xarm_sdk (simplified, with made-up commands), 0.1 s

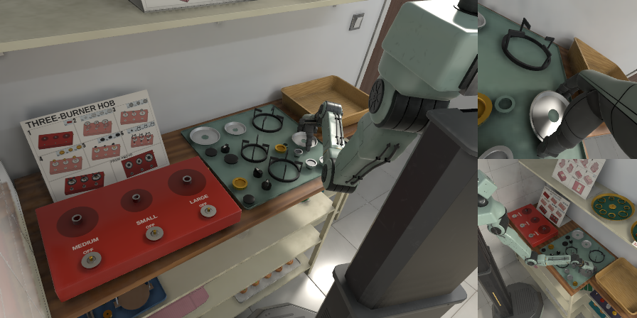R 698 -169 22, 1 0 -100, 99 -14 1, 110, tips 20 -7 148, 31 122 150, 8 122 150, -13 48 78. Base. Camera -385 467 909, 72 -23 -65, -22 -97 9
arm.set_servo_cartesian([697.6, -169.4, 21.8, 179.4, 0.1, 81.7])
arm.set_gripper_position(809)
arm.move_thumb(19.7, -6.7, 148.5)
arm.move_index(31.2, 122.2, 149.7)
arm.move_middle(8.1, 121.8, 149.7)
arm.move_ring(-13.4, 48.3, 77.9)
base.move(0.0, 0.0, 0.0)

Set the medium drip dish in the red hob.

arm.set_servo_cartesian([697.3, -167.2, 27.2, 179.5, 0.1, 81.8])
arm.set_gripper_position(698)
arm.move_thumb(19.7, 6.0, 150.3)
arm.move_index(30.9, 117.0, 150.9)
arm.move_middle(8.1, 115.9, 149.7)
arm.move_ring(-13.4, 48.3, 74.4)
